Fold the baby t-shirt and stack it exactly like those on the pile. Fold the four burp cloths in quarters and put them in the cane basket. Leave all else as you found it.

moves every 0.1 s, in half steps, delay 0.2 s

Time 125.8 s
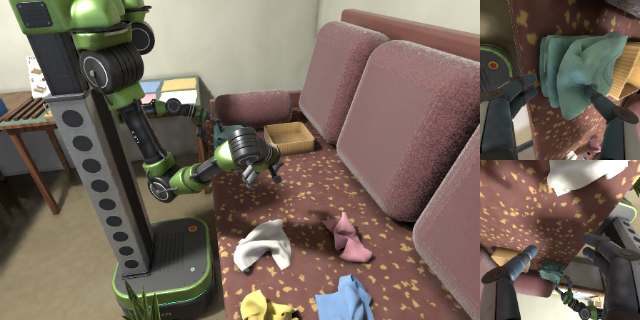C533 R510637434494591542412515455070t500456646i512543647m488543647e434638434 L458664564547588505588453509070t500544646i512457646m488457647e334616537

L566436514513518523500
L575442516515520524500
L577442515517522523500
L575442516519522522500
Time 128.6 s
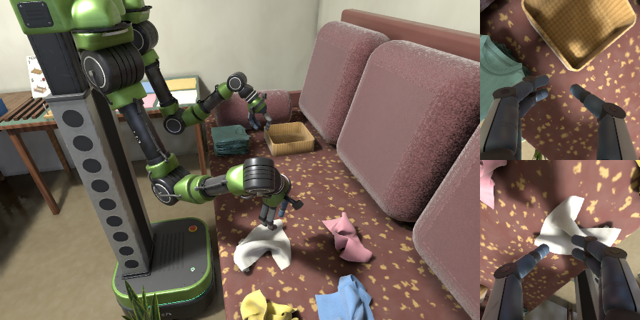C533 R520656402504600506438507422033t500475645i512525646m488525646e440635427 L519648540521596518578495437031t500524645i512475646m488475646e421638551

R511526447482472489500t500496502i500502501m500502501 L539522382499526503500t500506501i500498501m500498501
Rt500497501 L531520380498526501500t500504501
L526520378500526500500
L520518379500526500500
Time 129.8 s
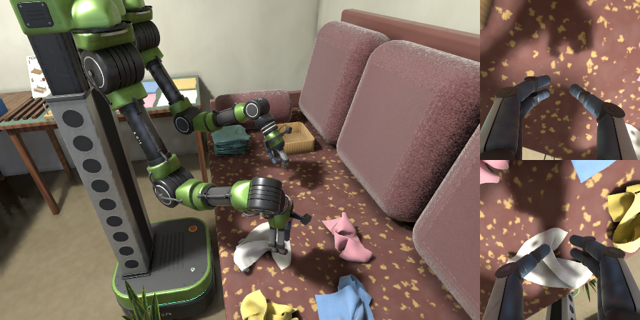C533 R523662390511599495456500410029t500476645i512523646m488523647e441634424 L531658483523597510546498411029t500524645i512477646m488477646e437629532

L471510377499524503500
L465510380501524502500
L459510380500524500500
L453508383500522500500
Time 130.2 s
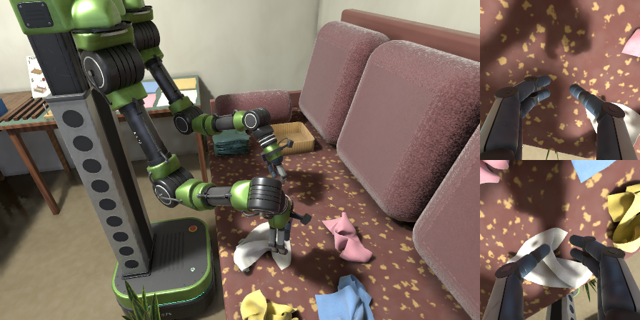C533 R523662390511599495456500410029t500476645i512523646m488523647e441634424 L527660460523597507533499405029t500524645i512477646m488477646e440624521

L447508383500522500500
L448506390500522500500
L458504422
hold
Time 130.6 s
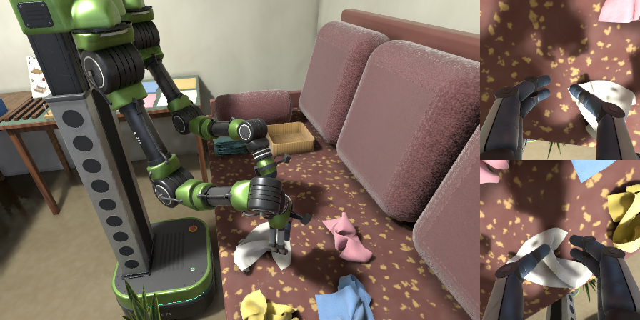C533 R523662390511599495456500410029t500476645i512523646m488523647e441634424 L519662440524597505520500402029t500524645i512477646m488477646e440619512

L490498487498504501500
hold
L498498501
hold
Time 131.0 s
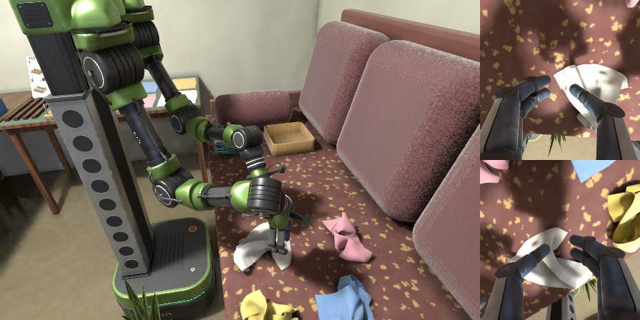C533 R523662390511599495456500410029t500476645i512523646m488523647e441634424 L516662433524597504515500401029t500524645i512477646m488477646e440618510

R499512503499498503500t500502500i500499500m500498500 L500512496502502504500t500498500i500501500m500501500
R501538508500496509500t500509497i500493498m500493498 L504538489506504508500t500491497i500507498m500507498
R505562515501494513500t500502500i500498500m500498500 L507562481508506512500t500498500i500501500m500502500
R506576519500492515500t500509497i500493498m500493498 L508576479509508516500t500491497i500507498m500507498
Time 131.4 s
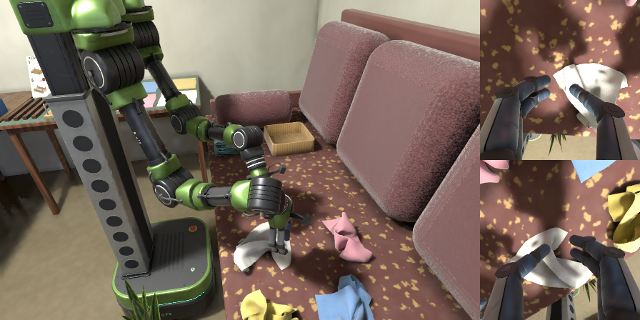C533 R523663390511599495456500410028t500477645i512522646m488522647e442634424 L516663432523597504514501401027t500522645i512478646m488478646e441617509

R506574517499494513500t500498501i500500501m500500501 L505572482508508514500t500502501i500500501m500500501
R502560514t500503499i500497499m500497499 L502558490t500496500i500503500m500503500
R499546507t500496502i500502501m500502501 L498544496t500504502i500498501m500498501
R497538503 L496536500
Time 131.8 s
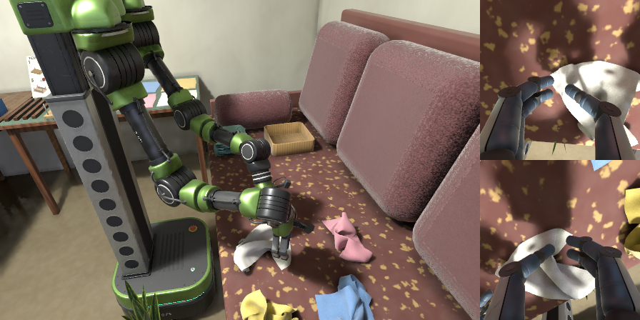C533 R524675392503600495460497408018t500483644i512518646m488517646e443634425 L517675429515598509510507401017t500517644i512482646m488483646e447607503

R496530502 L496532502i500498501m500498501
R498522501 L496524502
R498516501 L498516501
R498512501 L497512503
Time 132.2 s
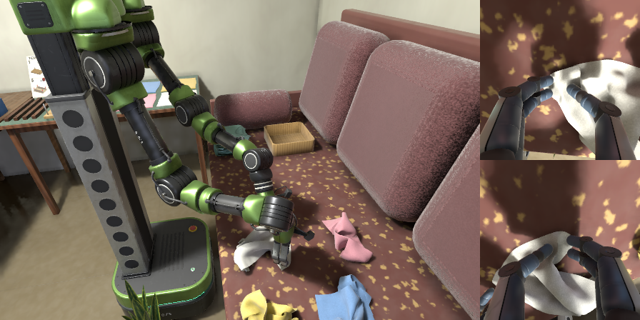C533 R524682393502600495460496408021t500480645i512519646m488518646e443634426 L517682428514599509509508401021t500520645i512481646m488481646e448605501

R498508501 L497508503
R498506501
Lt500502501
hold
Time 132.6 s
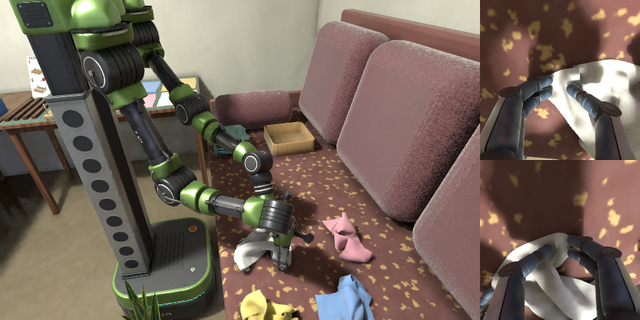C533 R524683393502600495460496408021t500481645i512519646m488518646e443634426 L517683428515599508509507401021t500519645i512481647m488481647e449604501

hold
R499504503t500504500i500496500m500496500 L498506501t500497501i500505500m500505500
R501504506 L497506499
R501504508i500496500m500495500 L498506496t500496501i500505500m500506500
R502502510t500503501i500496500m500495500 L498506496t500496500i500505500m500506500
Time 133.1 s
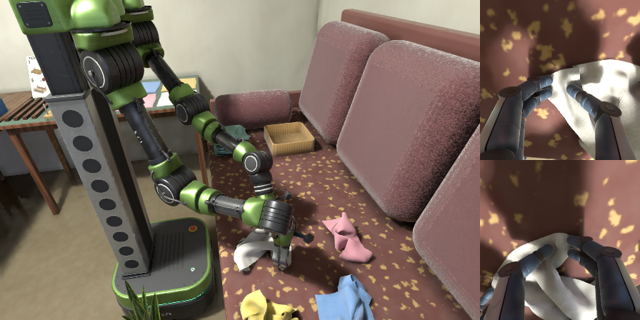C533 R524683393502600495460497408018t500482645i512517646m488517646e443634426 L517683428515599508509507401017t500517645i512483647m488483647e449603500

R500502511t500503501i500496500 L498504496t500496500i500505500m500505500
R500502511t500503501i500496500m500496500 L497504497t500496500i500505500m500505500
R500502511t500503500i500496500m500495500 L498504495t500496501i500506500m500505500
R502502510t500503500i500496500 L498504495t500496500i500506500m500505500
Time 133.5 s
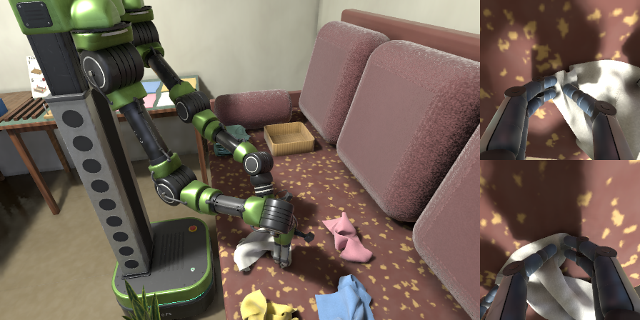C533 R524683394502600495460496408007t500488645i512513646m488512646e443634426 L517683427515599508509507401007t500512645i512489647m488488647e451600498

Rt500503501i500496500m500495500 L497504497t500495500i500506500m500505500
Rt500503501i500495500m500495500 Lt500495500i500507499m500506500
Rt500504501i500495500m500495500 Lt500498500i500505499m500502500
R499500503t500505500i500494500m500499500 L495504504t500488495i500511495m500510496
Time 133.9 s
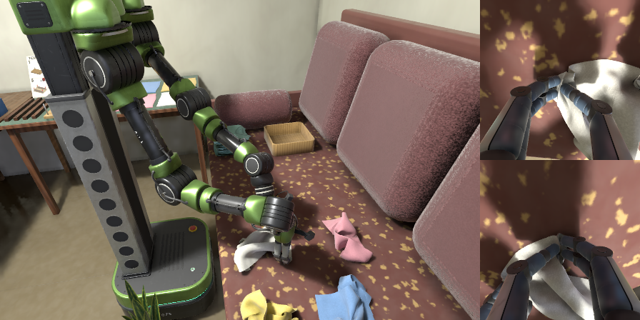C533 R525683395502600495460496408000t500492645i512509647m488509647e443634426 L518683425514599509509507401000t500509646i512493648m488490647e452596497

R499492503t500501499i500493499m500499499 L496494502t500479488i500519490m500518491
R498480501i500491499 L497482503t500472483i500524487m500524488
R496468502t500512494i500490495m500489495 L497468503i500524487
R496462502t500522489i500484491m500482492 L495462504t500477487i500521489m500519491
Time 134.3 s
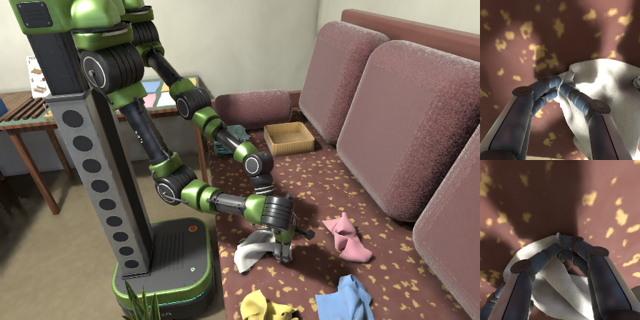C533 R525683396502600495460496408000t500492646i512507648m488509648e443634427 L518683425514599509509508401000t500508646i512493648m488490647e451598497

R496470502t500528483i500480487m500478489 L495470504t500483491i500516492m500514494
Lt500488494i500512495m500510496
hold
hold
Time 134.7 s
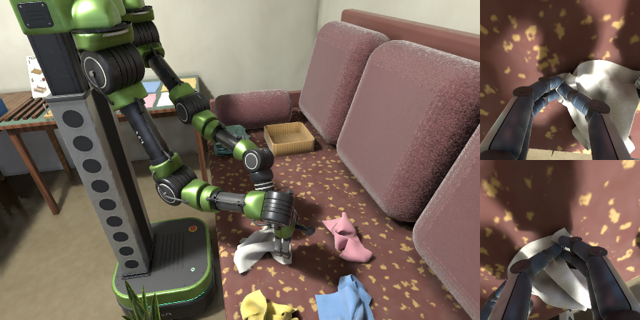C533 R525678396502600495460496408000t500495645i512506647m488504646e443634426 L517678425515599509509507401000t500506645i512495647m488493647e449602499

Rt500525485
L497496503
hold
hold
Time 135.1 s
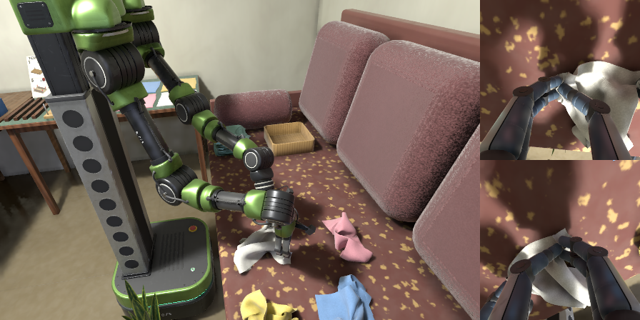C533 R525678396502600495460496408000t500495645i512506647m488504645e443634426 L517678425514599509509507401000t500506645i512494648m488493647e449602499

hold
hold
hold
hold
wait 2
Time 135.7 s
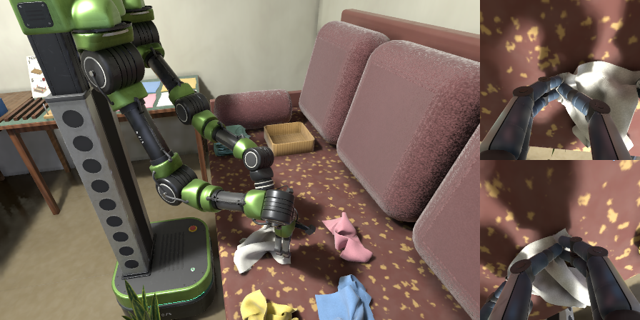C533 R525678396502600495460496408000t500495645i512506647m488504645e443634426 L517677426514599509509507401000t500506645i512494648m488493647e449603499

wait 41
R492474501503492488500 L494476505499500492500
R486450502505486476500 L488454512499502483500
R480432500507480466500 L483434516497502475500
R477426502508478464500 L480428520497502473500t500487493i500513494m500511495
R478426501509478461500 L480426520497502473500t500484492i500515493m500513494
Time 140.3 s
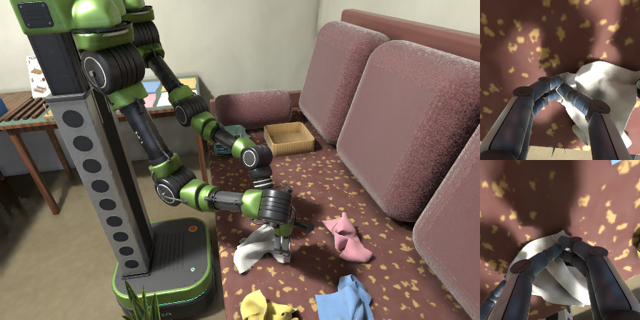C533 R524673396510599497464501407000t500495644i512506647m488504646e440635427 L517674426519598508509506401000t500506645i512494648m488493647e444610503

R479428503507478462500 L483428521498502472500t500482490i500517491m500515493
R483428512505480463500 L487426530501502473500t500479488i500519490m500517492
R486426522500480465500 L489424538503502472500t500477487i500521489m500518491
R487424530497480464500 L489422544505502473500t500475485i500522488m500520490
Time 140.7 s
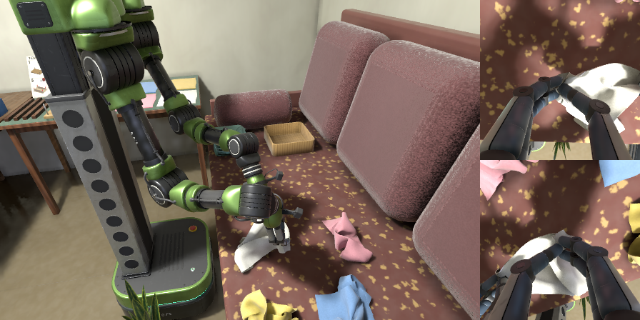C533 R521662396531595503477511403000t500496644i512506647m488504646e434637427 L515662429534594506508503400000t500506645i512495647m488493647e436619509

R489422534495480465500 L490422546505502473500
R490422535495480465500 L491422548507502473500i500522488
R490422535495482465500 L493424547507502473500
R490424535495482465500 L493424547507502473500
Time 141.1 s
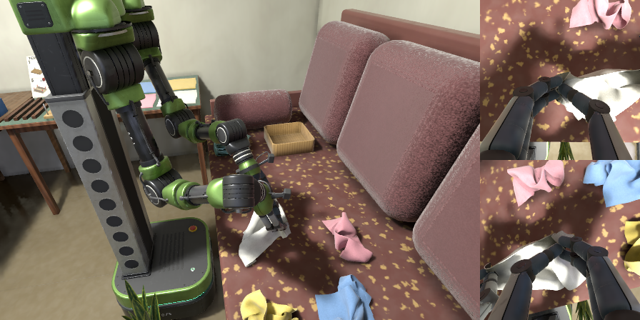C533 R520649400548587506490512401000t500496644i512506647m488504646e430639430 L514649436548587507508504400000t500506645i512495647m488494646e431625514

R491426537495482465500 L494426549507502473500
R503434549493482470500 L503434560506502475500
R514444564492486477500 L513444573506502480500t500477486i500520489m500518490
R523452575491488480500 L523452584506502484500t500483491i500516493m500513494
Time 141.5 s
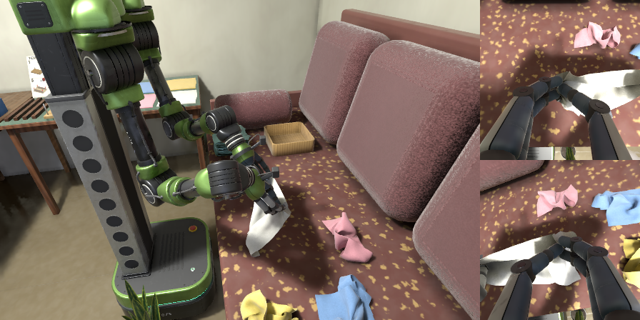C533 R519637406564577509502510401000t500496644i512506647m488505646e427639432 L513637444561579509507506400000t500506645i512495647m488494647e427628517

R527454580490488483500 L526454587504500485500t500488494i500511495m500509496
R527456580492488482500 L526456587504500485500
R526456581492488482500 L526456587504500485500
R526456581492488482500 L526456587504502485500
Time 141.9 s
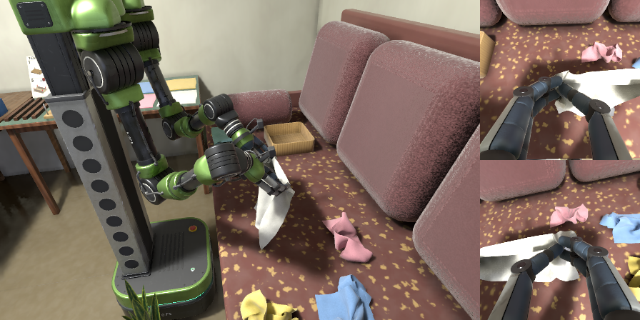C533 R523630416570570510509505401000t500496644i512506647m488505646e427640434 L516630455568573510506508401000t500506645i512495647m488494647e426630522

R526456582490490483500 L526456587504502485500
R528456582490490483500 L526456587504502485500
R528458582491490484500 L529460588505500487500
R531466583492490488500 L533468588506500489500
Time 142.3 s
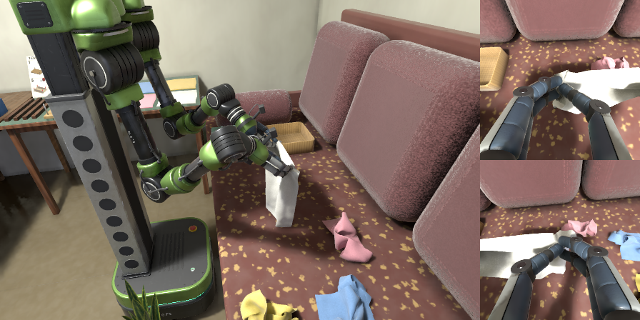C533 R528622431577563511516497401000t500496644i512506647m488505646e428640437 L522622470574566511506510401000t500506645i512495647m488494647e426633529

R534478581494492492500 L535480587
R539486581496494495500 L537488586504500494500
R540490583496496495500 L540490587
R540492583497496497500 L540492587503502497500
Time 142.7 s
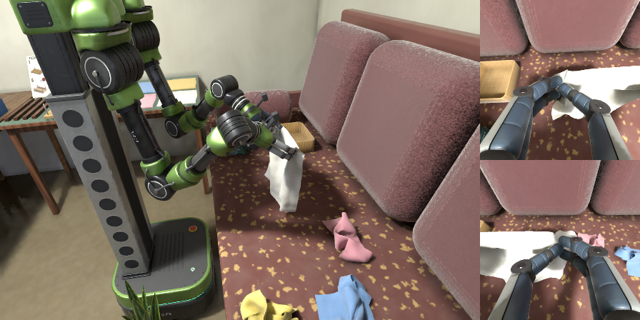C533 R534617444580559512521492403000t500496644i512506647m488505646e432639439 L528617484578562512506512401000t500507645i512495647m488494647e427634534

R540492583495496498500 L540492587503502497500
R542492582495496498500 L540492587503502497500
R542492582495496498500 L540492587503500497500
R542492582497496497500 L540492587503500497500
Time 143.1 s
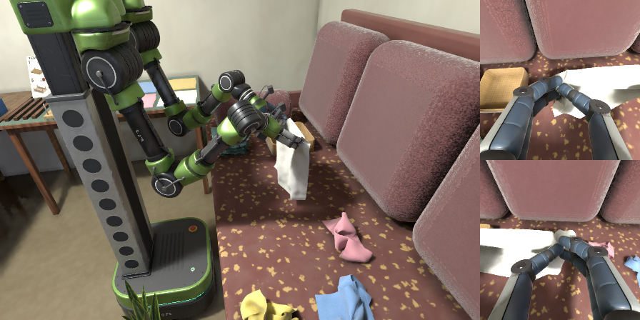C533 R540616455580558513523490403000t500496644i512506647m488505646e435639442 L534616496579560512506513401000t500507645i512495647m488494647e428634538

R538494579497496497500 L537492582503500497500
R526494556497498497500 L527494560
R514496531 L513496534501500497500
hold
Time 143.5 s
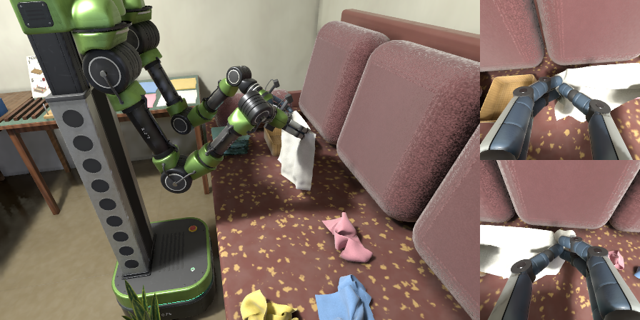C533 R548615470581558513525487404000t500496644i512506647m488505646e442637446 L541615511580558513505514401000t500507645i512495647m488494647e432634543

R500498500
Lt500486493i500513494m500510495
L499498503t500484492i500515493m500512494
Lt500481490i500517492m500515493
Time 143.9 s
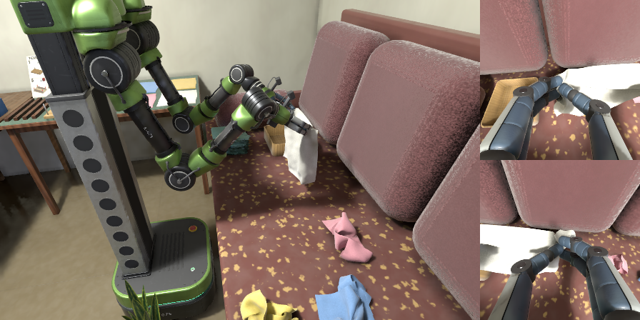C533 R549615472581557513525486404000t500496644i512506647m488505646e443636446 L542615514581558513505514401000t500507645i512495647m488494647e432634544

Lt500478487i500519490m500517491
Lt500476486i500521489m500519490
Lt500475484i500522488m500520489
hold
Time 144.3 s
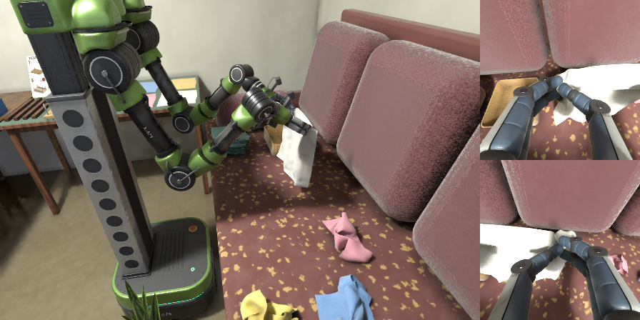C533 R549615472581557513525486404000t500496644i512506647m488505646e443636446 L543615514581558513505514401000t500506645i512496647m488494646e432634544

hold
hold
hold
hold
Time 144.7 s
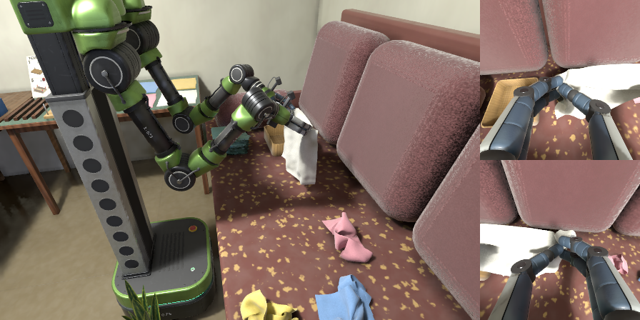C533 R549615472581557513525486404000t500496644i512506647m488505646e443636446 L543615514581558513505515401000t500506645i512496647m488494646e432634544

hold
hold
hold
hold
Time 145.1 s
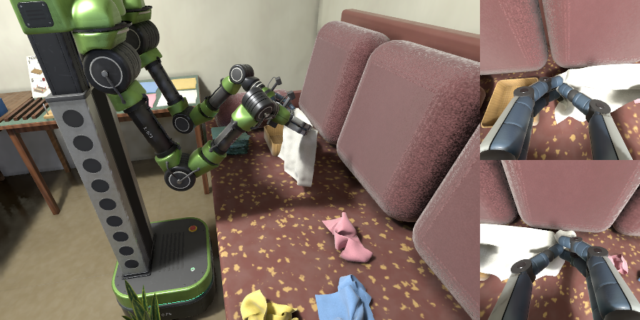C533 R549615472581557513525486404000t500496644i512506647m488505646e443636446 L543615514581558513505515401000t500506645i512496647m488494646e432634544

hold
hold
hold
hold
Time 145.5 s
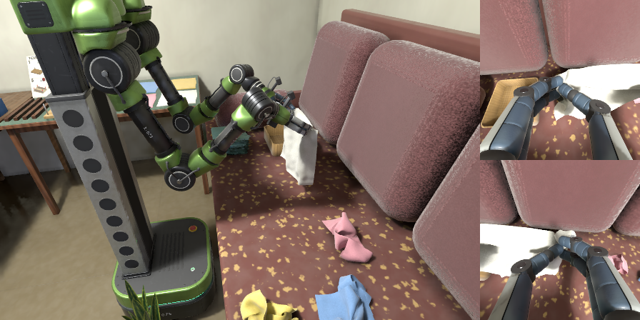C533 R549615472581557513525486404000t500496644i512506647m488505646e443636446 L543615514581558513505515401000t500506645i512496647m488494646e432634544

hold
hold
hold
hold
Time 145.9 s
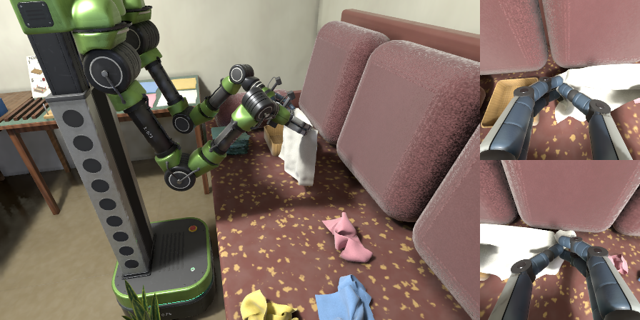C533 R549615472581557513525486404000t500496644i512506647m488505646e443636446 L543615514581558513505515401000t500506645i512496647m488494646e432634544

hold
hold
hold
hold
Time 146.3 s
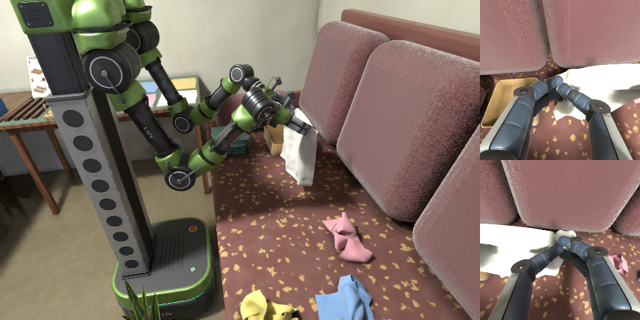C533 R549615472581557513525486404000t500496644i512506647m488505646e443636446 L543615514581558513505515401000t500506645i512496647m488494646e432634544

hold
hold
hold
hold
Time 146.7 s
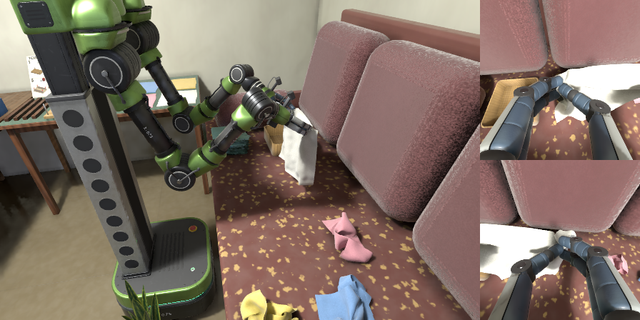C533 R549615472581557513525486404000t500496644i512506647m488505646e443636446 L543615514581558513505515401000t500506645i512496647m488494646e432634544

hold
hold
hold
hold
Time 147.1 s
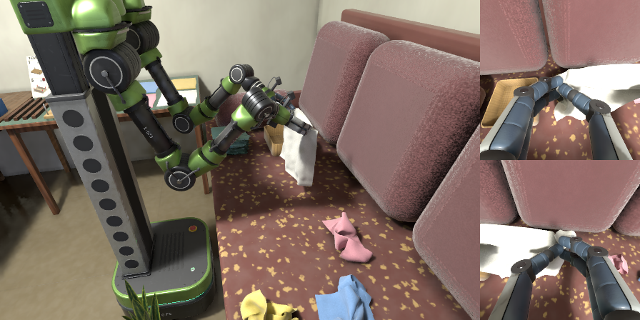C533 R549615472581557513525486404000t500496644i512506647m488505646e443636446 L543615514581558513505515401000t500506645i512496647m488494646e432634544

hold
hold
hold
hold
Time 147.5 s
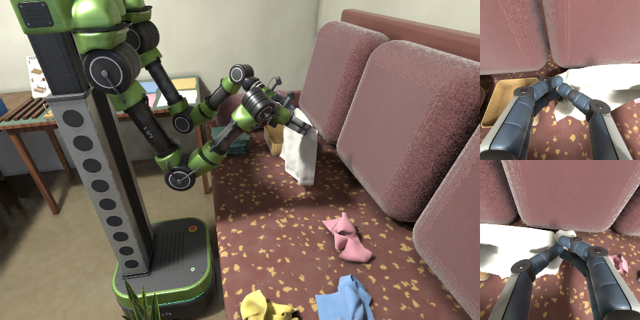C533 R549615472581557513525486404000t500496644i512506647m488505646e443636446 L543615514581558513505515401000t500506645i512496647m488494646e432634544

hold
hold
hold
hold
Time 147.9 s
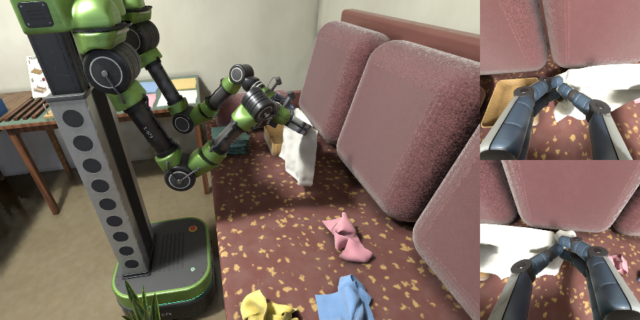C533 R549615472581557513525486404000t500496644i512506647m488505646e443636446 L543615514581558513505515401000t500506645i512496647m488494646e432634544

hold
hold
hold
hold
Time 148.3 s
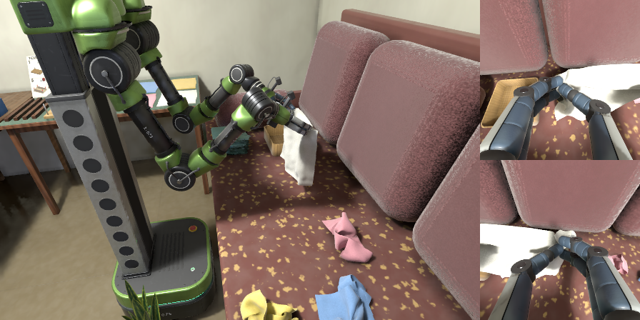C533 R549615472581557513525486404000t500496644i512506647m488505646e443636446 L543615514581558513505515401000t500506645i512496647m488494646e432634544

hold
hold
hold
hold
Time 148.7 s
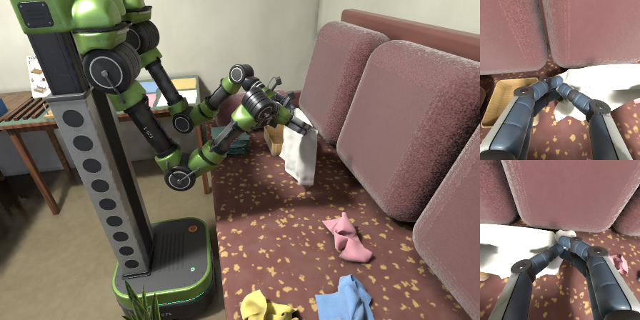C533 R549615472581557513525486404000t500496644i512506647m488505646e443636446 L543615514581558513505515401000t500506645i512496647m488494646e432634544

hold
hold
hold
R519496503 L518496505
R539496504 L539496509
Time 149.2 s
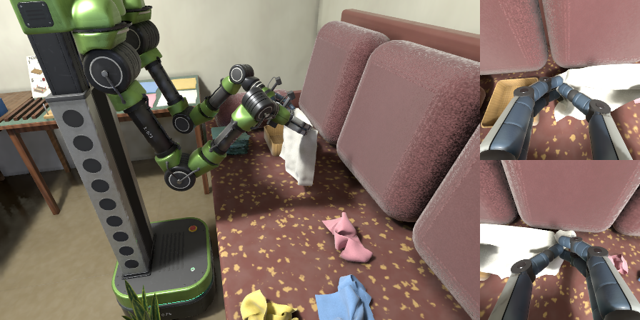C533 R549615472581557513525486404000t500496644i512506647m488505646e443636446 L543615514581558513505515401000t500506645i512496647m488494646e432634544

R558494507 L557494514
R564494506 L562496516
R565492508 L565492517
R560494506 L558494516
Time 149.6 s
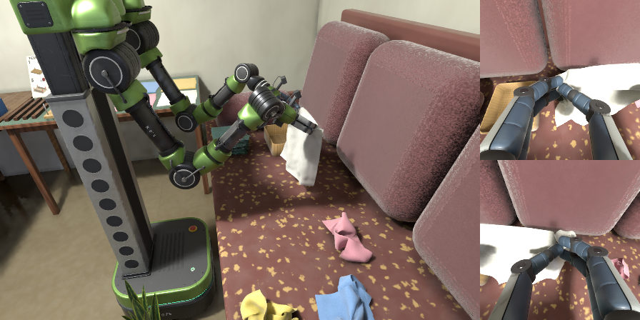C533 R557615473581557513525486404000t500496644i512506647m488505646e449634447 L550615515581558513505515401000t500506645i512496647m488494646e437631544

R536510501499500503500 L534510511499500503500
R510530498498500505500 L508530507500500504500
R489542494499500507500 L489544505499500507500
R476550491500502509500 L477550504500500509500
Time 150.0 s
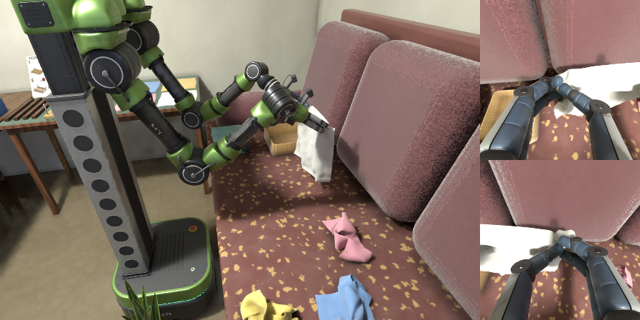C533 R564616474580559513526486404000t500496644i512506647m488505646e454632447 L557616517580559512505514401000t500507645i512496647m488495646e442629544

R466552489498502510500 L465552500499498512500
R456556489497502512500 L453554499497498512500
R449556488496500515500 L446556496498498514500
R441556487497500517500 L441556496498500514500
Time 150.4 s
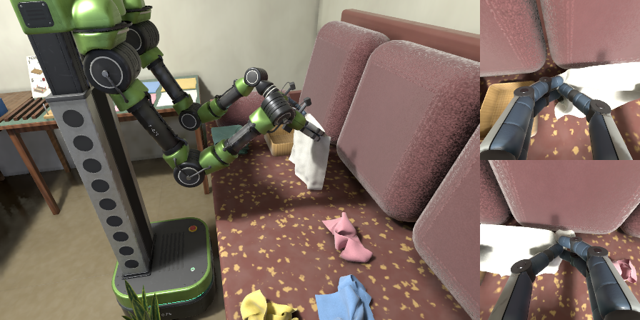C533 R561623473577562512526487404000t500496644i512506647m488505646e451633447 L554623516577563512504514401000t500507645i512496647m488495646e439631544

R441556487497500517500 L441556496498500516500
R441556487496502515500 L441556496498500516500
R441556487496502515500 L441558496498498516500
R441556487496502515500 L440558494498498516500
